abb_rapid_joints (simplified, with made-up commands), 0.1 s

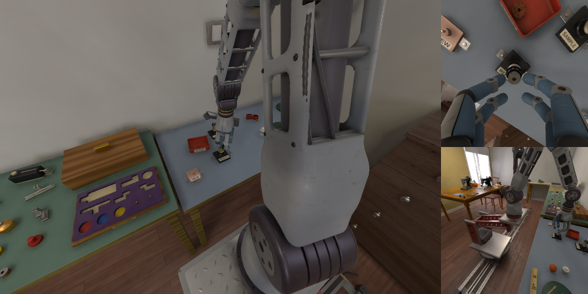R joints 16 21 127 0 32 32, 712 -115 92, 0 0 -100, 68 -74 0, 26, tips 18 -21 146, 18 21 146, -18 20 147, -18 -20 146. Torso joints 335. Base. Head -31 45. Camera 306 149 549, 61 -36 -71, -51 -86 0
MoveAbsJ [15.7,20.5,127.0,-0.3,32.4,32.0], v10, fine, tool0;
g_MoveTo 25.8;
Set_thumb [18.2,-20.9,146.4];
Set_index [18.4,20.9,146.4];
Set_middle [-18.4,19.8,146.6];
Set_ring [-18.4,-19.8,146.3];
Set_torso [335.3];
Set_base [0.0,0.0,0.0];
Set_head [-30.6,45.0];

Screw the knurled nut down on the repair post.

MoveAbsJ [16.0,21.1,125.9,-0.1,32.9,10.2], v50, fine, tool0;
g_MoveTo 16.7;
Set_thumb [18.2,-15.9,146.4];
Set_index [18.4,16.0,146.4];
Set_middle [-18.4,14.8,146.5];
Set_ring [-18.4,-15.8,146.3];
Set_base [0.1,0.1,0.0];
Set_head [-30.7,44.9];
